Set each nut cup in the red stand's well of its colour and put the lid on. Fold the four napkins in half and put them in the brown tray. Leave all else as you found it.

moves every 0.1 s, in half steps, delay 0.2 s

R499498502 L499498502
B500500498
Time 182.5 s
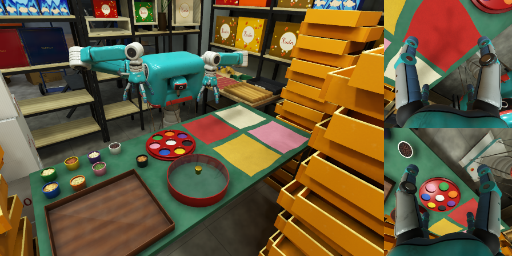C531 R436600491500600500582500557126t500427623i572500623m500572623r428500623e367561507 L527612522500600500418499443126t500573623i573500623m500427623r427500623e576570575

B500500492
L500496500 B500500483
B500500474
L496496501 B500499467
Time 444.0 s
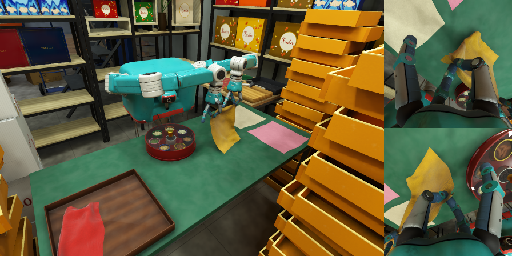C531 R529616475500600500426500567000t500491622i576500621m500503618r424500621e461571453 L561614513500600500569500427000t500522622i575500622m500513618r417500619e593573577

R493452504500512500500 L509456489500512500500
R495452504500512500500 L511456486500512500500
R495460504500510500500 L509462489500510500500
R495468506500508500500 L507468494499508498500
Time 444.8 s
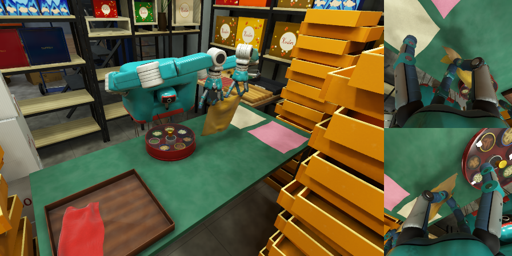C531 R527601476500600500435500576000t500491622i576500621m500503618r424500621e460562456 L564600509500600500558500419000t500522622i575500622m500513618r417500619e591567573

L501498502
R501498502
hold
hold
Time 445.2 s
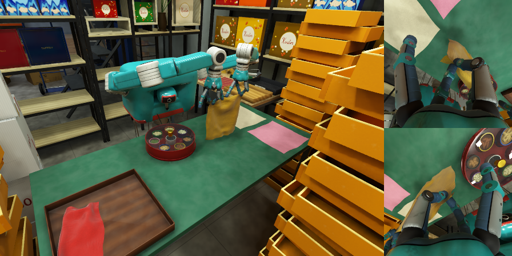C531 R527600476500600500436500577000t500491622i576500621m500503618r424500621e459562456 L565599508500600500558500419000t500522622i575500622m500513618r417500619e591566573

hold
hold
hold
hold
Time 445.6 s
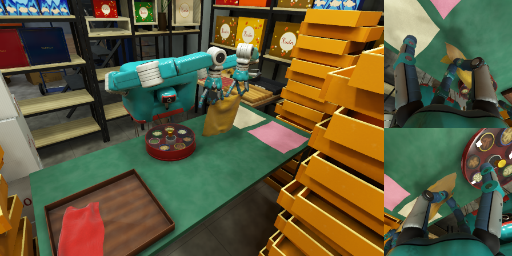C531 R527600476500600500436500577000t500491622i576500621m500503618r424500621e459562456 L565599508500600500558500419000t500522622i575500622m500513618r417500619e591566573

hold
hold
hold
hold
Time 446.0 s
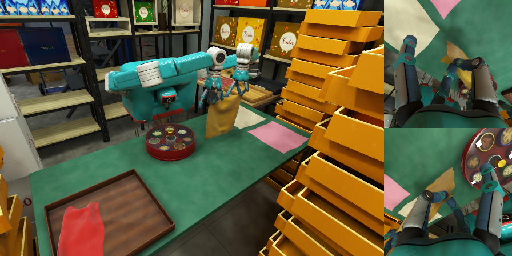C531 R527600476500600500436500577000t500491622i576500621m500503618r424500621e459562456 L565599508500600500558500419000t500522622i575500622m500513618r417500619e591566573

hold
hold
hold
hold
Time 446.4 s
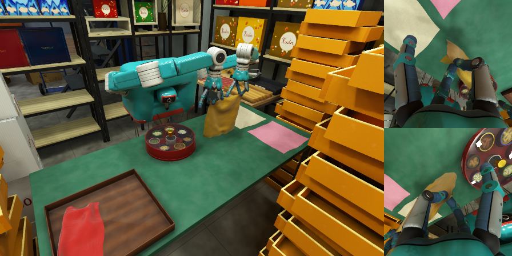C531 R527600476500600500436500577000t500491622i576500621m500503618r424500621e459562456 L565599508500600500558500419000t500522622i575500622m500513618r417500619e591566573

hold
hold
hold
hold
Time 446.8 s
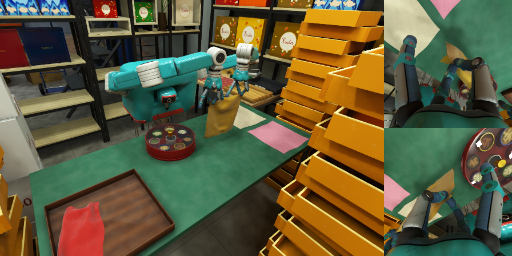C531 R527600476500600500436500577000t500491622i576500621m500503618r424500621e459562456 L565599508500600500558500419000t500522622i575500622m500513618r417500619e591566573

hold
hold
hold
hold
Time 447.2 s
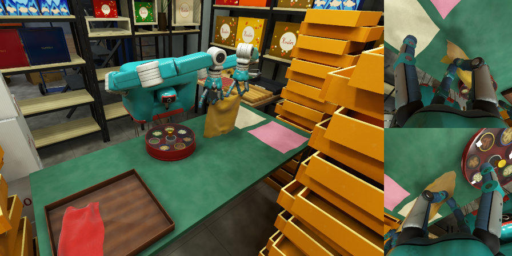C531 R527600476500600500436500577000t500491622i576500621m500503618r424500621e459562456 L565599508500600500558500419000t500522622i575500622m500513618r417500619e591566573

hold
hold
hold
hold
